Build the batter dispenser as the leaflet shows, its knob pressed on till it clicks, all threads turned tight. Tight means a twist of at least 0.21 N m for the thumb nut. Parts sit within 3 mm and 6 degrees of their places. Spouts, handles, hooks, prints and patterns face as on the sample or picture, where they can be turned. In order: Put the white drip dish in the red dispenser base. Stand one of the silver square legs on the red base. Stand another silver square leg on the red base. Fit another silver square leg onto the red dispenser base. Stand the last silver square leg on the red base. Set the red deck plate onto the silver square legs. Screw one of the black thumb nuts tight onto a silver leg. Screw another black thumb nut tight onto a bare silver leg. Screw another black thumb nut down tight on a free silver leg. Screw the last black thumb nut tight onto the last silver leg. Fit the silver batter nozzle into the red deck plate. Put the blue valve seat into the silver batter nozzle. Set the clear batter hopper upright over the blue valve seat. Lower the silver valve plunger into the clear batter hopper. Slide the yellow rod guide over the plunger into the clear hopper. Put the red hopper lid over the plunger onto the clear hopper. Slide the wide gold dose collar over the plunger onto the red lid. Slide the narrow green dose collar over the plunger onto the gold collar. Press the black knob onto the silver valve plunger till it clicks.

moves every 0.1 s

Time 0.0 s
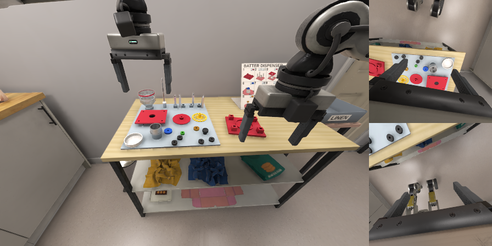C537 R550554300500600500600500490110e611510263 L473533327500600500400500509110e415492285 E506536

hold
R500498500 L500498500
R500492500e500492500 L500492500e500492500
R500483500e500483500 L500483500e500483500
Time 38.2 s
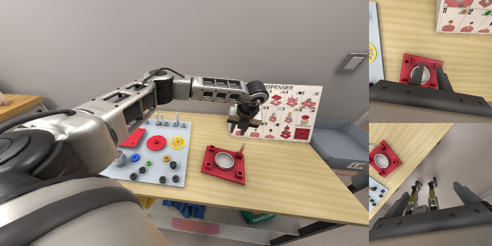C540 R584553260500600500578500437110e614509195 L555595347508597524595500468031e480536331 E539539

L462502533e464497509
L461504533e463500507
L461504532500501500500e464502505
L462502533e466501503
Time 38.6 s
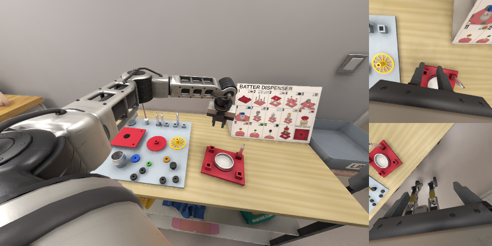C540 R584554260500600500578500437110e615509195 L540597359509597524594500467031e464537334 E539539

L462502533e471498502
L462503533
L462502533
L461502533
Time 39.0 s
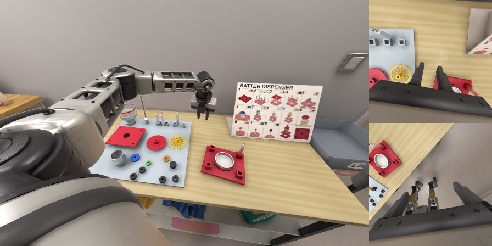C540 R584552260500600500578500437110e614509195 L521597376509597524594500467031e451536334 E539539

L461503533
L462503533500501500500
L462503532
L462502533
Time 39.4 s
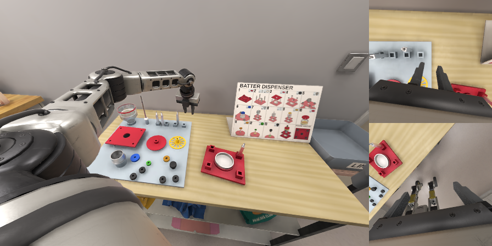C540 R584552260500600500578500437110e614509195 L503598390509597524594499466031e443536333 E539539

L462503532
L465504530
L472504524
L484504514
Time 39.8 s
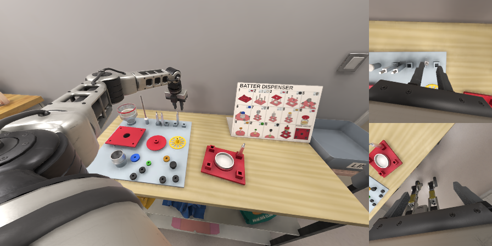C540 R584552260500600500578500437110e615509195 L490599401509597524594499466031e440538332 E539539

L493504506
L498503502
L499502501
hold
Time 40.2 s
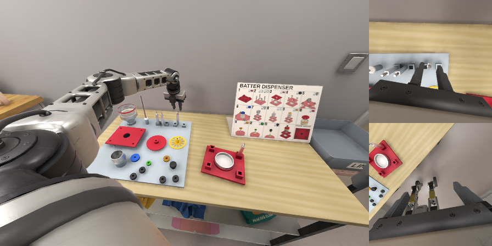C540 R584552260500600500578500437110e614509195 L488601403509597524594500466031e441538332 E539539

hold
hold
L500500500
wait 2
L500504500500502500500
L500509500500504500500
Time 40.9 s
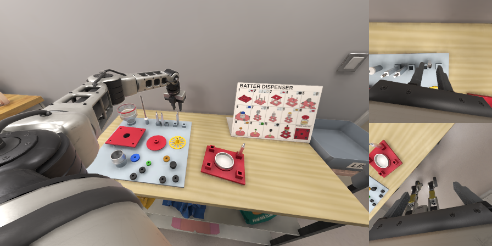C540 R584552260500600500578500437110e614509195 L488602403509597524594500465031e441539332 E539539

L500516500500504500500
L501520500
L501522500500501500500
L500521500
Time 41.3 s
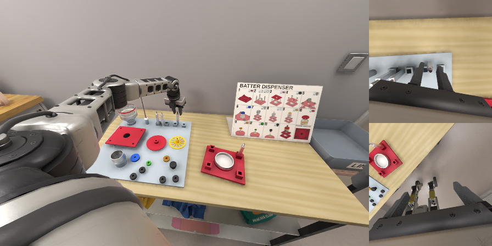C540 R584552260500600500578500437110e614509195 L488611403510597524592500461031e442542332 E539539

L500520500
L500518500
L500511500
L500504500
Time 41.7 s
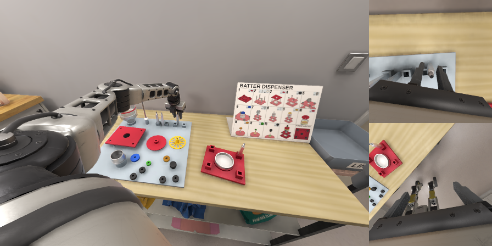C540 R584552260500600500578500437110e614509195 L488617403510597524592500461031e444545332 E539539

hold
L500500500500500500469
hold
hold
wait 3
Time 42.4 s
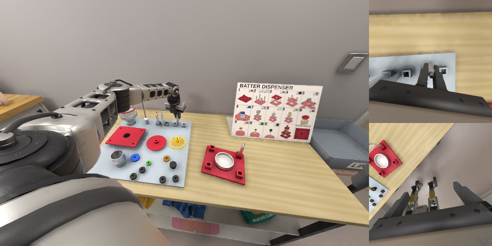C540 R584552260500600500578500437110e614509195 L488617403510597524592500461013e444545332 E539539

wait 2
L500499500
L500494500
L500487500
L500480500
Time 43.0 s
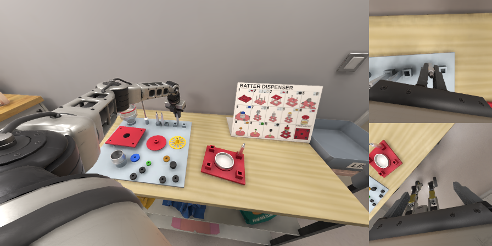C540 R584552260500600500578500437110e614509195 L488614403510597524592500461012e443544332 E539539

L501477498
L507480490e492486500
L515484480500499500500e492489500
L523489471e491493498
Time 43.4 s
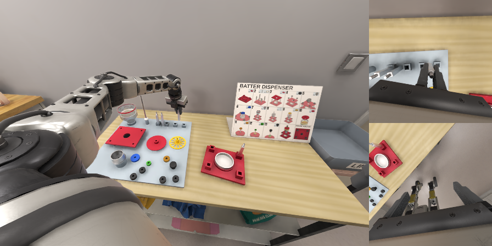C540 R584553260500600500578500437110e615509195 L492606399510597524592500462012e440540332 E539539

L528494464500499500500e494496499
L530497461e500497501
L530498461499498500500
L531499461499498500500
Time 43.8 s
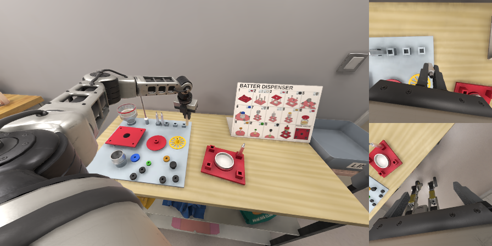C540 R584553260500600500578500437110e614509195 L505604382509597524593500464012e439538332 E539539

L530500461
L530501461500499500500
L530501461500498500500
L531501461
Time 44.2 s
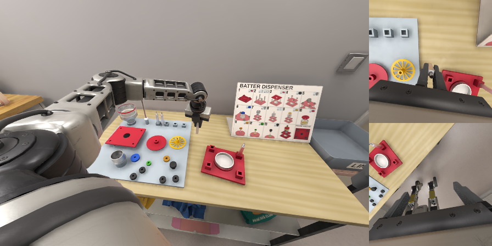C540 R584553260500600500578500437110e615509195 L518604365509597525594500466012e445539333 E539539

L531502461499498500500
L529503463
L525503467500499500500e523502501
L518503477e517500500
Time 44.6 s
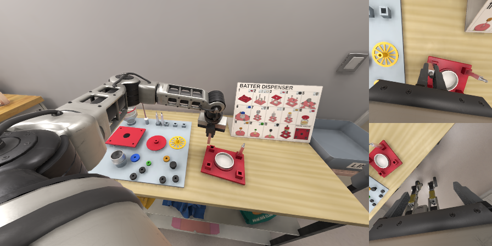C540 R584553260500600500578500437110e614509195 L531605349508597524595500468012e455540334 E539539

L509503488e510500500
L504502495
L502501498
hold
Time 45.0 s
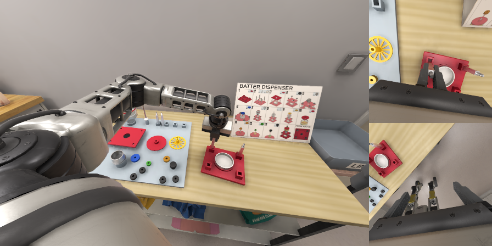C540 R584553260500600500578500437110e615509195 L534607345508597524595500468012e458541334 E539539

hold
L500501500
hold
hold
hold
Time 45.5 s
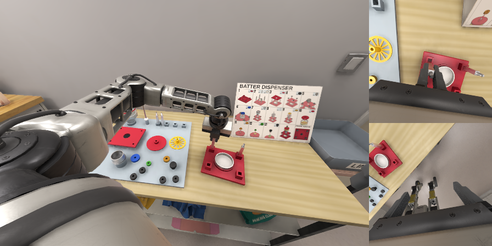C540 R584553260500600500578500437110e615509195 L534607345508597524595500468012e458541334 E539539

L501502505500499500500
L502504510
L502506507
L501507502
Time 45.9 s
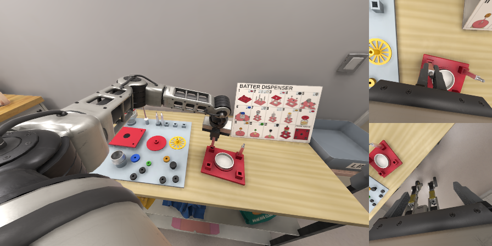C540 R584553260500600500578500437110e615509195 L534608348508597524595500469012e459542334 E539539

L500507501
L500507500
L500511500
L500515500
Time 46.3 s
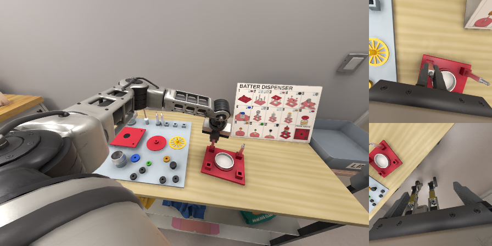C540 R584553260500600500578500437110e615509195 L534612348508597524595500469012e460543334 E539539

L500513500
L500508500
L500504500
hold
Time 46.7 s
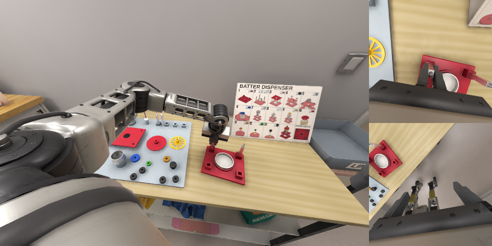C540 R584553260500600500578500437110e615509195 L534616348508597524595500469012e460545333 E539539

hold
L500500500500500500519
hold
hold
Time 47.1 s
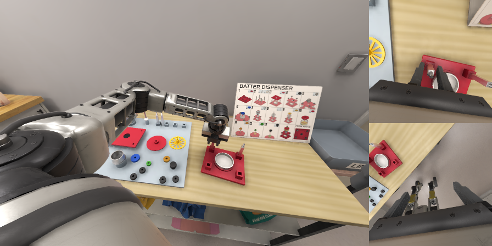C540 R584553260500600500578500437110e615509195 L534616348508597524595500469031e460545333 E539539

hold
L500496500
L500488500
L500479500
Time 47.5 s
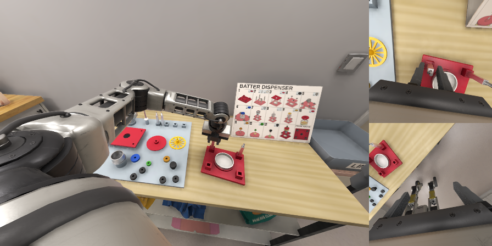C540 R584553260500600500578500437110e615509195 L534613348508597524595500469031e460544333 E539539

L500472500
L498467501500501500500
L495464504500502500500
L487471510500506500500
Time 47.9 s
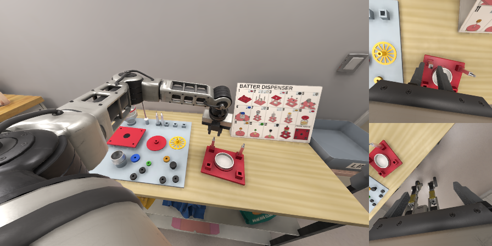C540 R584553260500600500578500437110e615509195 L533600349509597524595500467031e457539334 E539539

L476483518500511500500
L468493524500516500500e464492497
L464499528500518500500
L462502529500518500500
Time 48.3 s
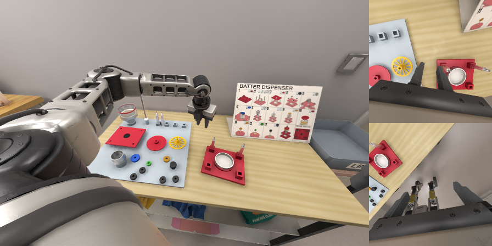C540 R584553260500600500578500437110e615509195 L518596360515597522583500445031e442535333 E539539

L462504529500518500500
L462503529500519500500
L462503528500519500500
L462503528500519501500
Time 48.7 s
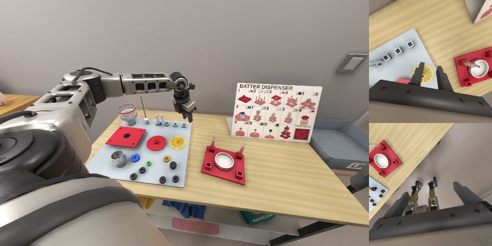C540 R584553260500600500578500437110e615509195 L501597373520597516565499424031e429536329 E539539

L462503529500519501500
L462503529500519500500
L461503528501519500500
L461502528501519500500
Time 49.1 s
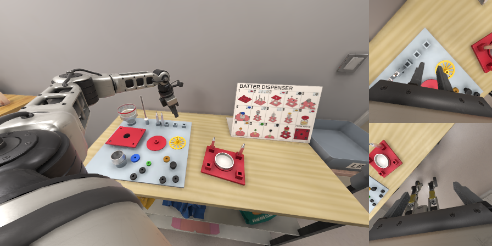C540 R584553260500600500578500437110e615509195 L484598385524597510540500409031e424537326 E539539

L461503528500519500500
L463504527500519500500
L465504526501518500500
L472505521501514501500
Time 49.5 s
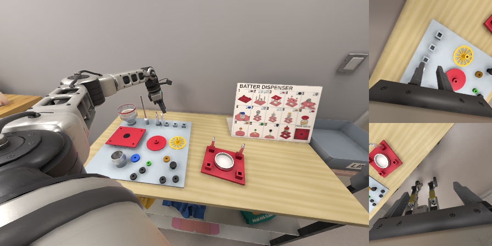C540 R584553260500600500578500437110e615509195 L468600397526596503515500401031e427538328 E539539

L483505512501509501500
L492504506
L496503503500501500500
L499502501500501500500
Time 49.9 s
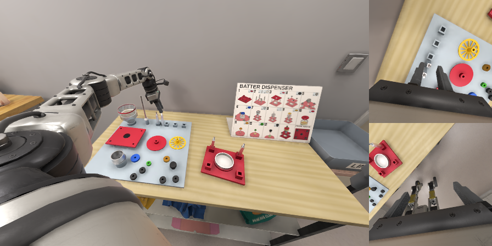C540 R584553260500600500578500437110e615509195 L465601399526596502509500400031e431539329 E539539

hold
hold
hold
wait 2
L500505501
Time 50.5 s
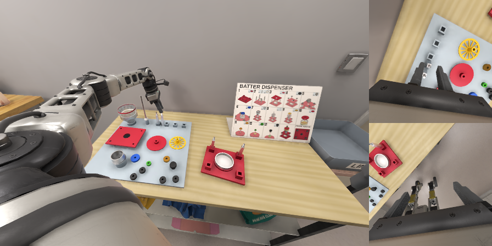C540 R584553260500600500578500437110e615509195 L465602399526597502508500400031e431540329 E539539

L500511501
L500517500
L500520500
L500520500
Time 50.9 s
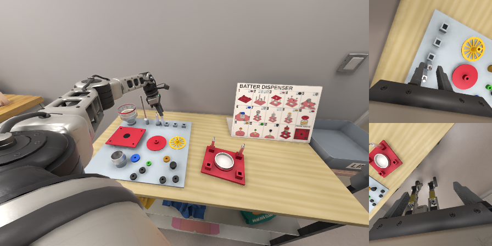C540 R584553260500600500578500437110e615509195 L465608400526597502508500400031e433542330 E539539

L500520500
L500519500
L500517500
L500511500
